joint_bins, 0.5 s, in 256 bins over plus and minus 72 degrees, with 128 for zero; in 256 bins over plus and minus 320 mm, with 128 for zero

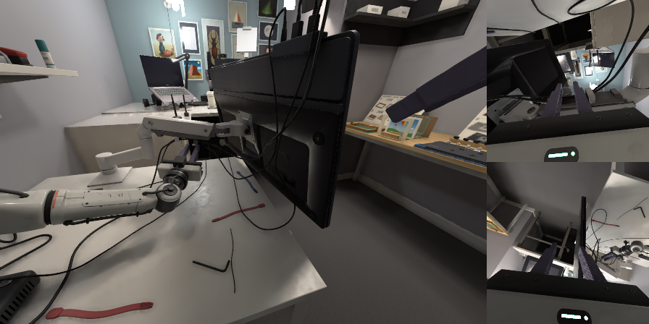R joints 7 134 39 111 127 -62 17, 437 -208 371, 72 21 -66, -42 89 -18, 56. L joints 91 46 -110 94 -24 -61 113, 736 285 170, 98 11 17, -13 99 8, 28. Torso joints 130. Base. Head 7 26. Camera 161 11 400, 89 11 -44, 12 -99 0

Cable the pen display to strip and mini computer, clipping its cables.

128 128 128 128 128 128 128 111 146 137 124 149 175 131 101 55 128 128 128 128 128 128
